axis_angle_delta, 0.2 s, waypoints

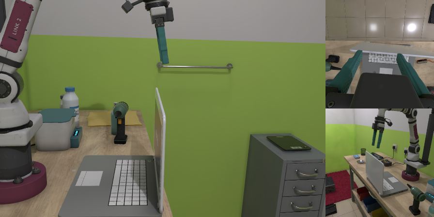R 419 45 364, 18 -1 -98, -8 -100 0, 72. Camera 285 -806 438, 15 96 -25, 99 -15 3

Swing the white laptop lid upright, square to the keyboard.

position: 0.0 0.1 0.3; rotation: -0.64 0.69 0.35 0.2; gripper: 8.0
